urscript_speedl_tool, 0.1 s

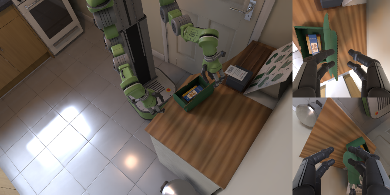R -66 947 505, 41 91 6, -4 -5 100, 35, tips 18 -26 147, 18 25 146, -18 25 147, -18 -26 147. L 220 900 602, 17 96 -24, 55 -29 -78, 34, tips 18 25 147, 18 -25 146, -18 -25 147, -18 25 146. Base. Camera 1962, -12 85 51, 99 14 0

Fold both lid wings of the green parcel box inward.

speedl(in_tool([-0.200, -0.053, 0.011, -0.53, -0.12, -0.81]), a=5) # right
rq_move(185) # right
set_thumb([0.000, 0.000, 0.000]) # right
set_index([0.000, 0.000, 0.000]) # right
set_middle([0.000, 0.000, 0.000]) # right
set_ring([0.000, 0.000, 0.000]) # right
speedl(in_tool([0.004, -0.053, 0.075, 0.00, 0.00, 0.00]), a=5) # left
rq_move(184) # left
set_thumb([0.000, 0.000, 0.000]) # left
set_index([0.000, 0.000, 0.000]) # left
set_middle([0.000, 0.000, 0.000]) # left
set_ring([0.000, 0.000, 0.000]) # left
set_base([0.000, 0.000, 0.00])
